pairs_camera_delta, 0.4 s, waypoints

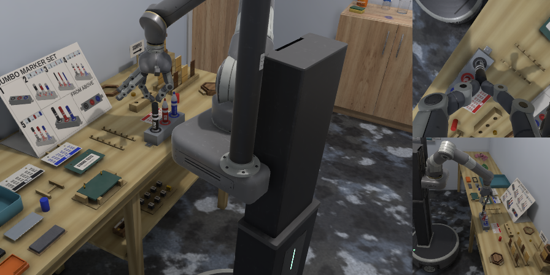R -185 -148 1546, -8 83 55, -99 0 -14, 1, tips 0 -15 176, 30 123 158, 0 10 179, -30 123 158. Camera 1717, 4 -84 -55

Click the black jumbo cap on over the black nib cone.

position x=-1 y=+7 z=+5 rotation rx=-0.6 ry=-0.7 rz=-0.1 grip=-1 thumb thumb_x=+0 thumb_y=+10 thumb_z=-3 index index_x=+0 index_y=-3 index_z=+2 middle middle_x=+0 middle_y=-14 middle_z=-6 ring ring_x=+0 ring_y=-3 ring_z=+2
